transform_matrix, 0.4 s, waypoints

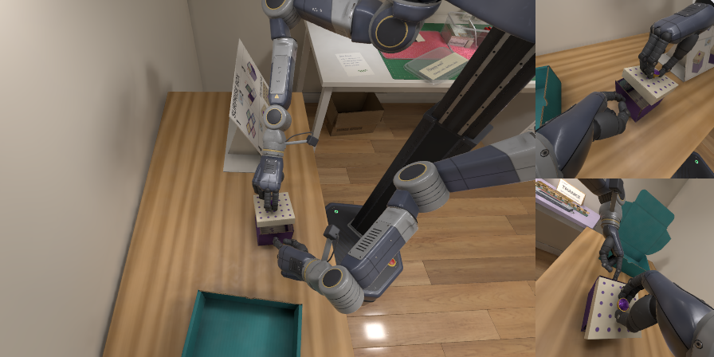R 432 -194 109, 13 22 -97, 79 57 24, 19, tips 16 29 124, 23 63 125, 6 63 125, -10 43 56, -22 41 51. L 457 -60 66, -56 -24 -80, -59 79 18, 0, tips 33 -78 95, 28 -110 121, 5 -41 64, -10 -38 59, -22 -38 54. Base. Camera 724 73 788, -40 -41 -82, -76 65 5
right matrix: -0.603 0.788 0.129 0.432 0.792 0.569 0.223 -0.194 0.102 0.236 -0.966 0.109; gripper: 0.019; thumb: 0.016 0.029 0.124; index: 0.023 0.063 0.125; middle: 0.006 0.063 0.125; ring: -0.010 0.043 0.056; little: -0.022 0.041 0.051
left matrix: -0.583 -0.590 -0.558 0.457 -0.570 0.787 -0.237 -0.060 0.579 0.180 -0.795 0.066; gripper: 0.000; thumb: 0.033 -0.078 0.095; index: 0.028 -0.110 0.121; middle: 0.005 -0.041 0.064; ring: -0.010 -0.038 0.059; little: -0.022 -0.038 0.054
base: 0.000 0.000 0.000

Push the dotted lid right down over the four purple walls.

right matrix: -0.604 0.784 0.143 0.434 0.790 0.566 0.235 -0.191 0.103 0.255 -0.961 0.105; gripper: 0.004; thumb: 0.016 0.042 0.120; index: 0.023 0.056 0.123; middle: 0.006 0.056 0.122; little: -0.021 0.041 0.051
left matrix: -0.583 -0.590 -0.559 0.458 -0.570 0.787 -0.236 -0.061 0.580 0.181 -0.795 0.066; middle: 0.006 -0.040 0.065; ring: -0.009 -0.037 0.060
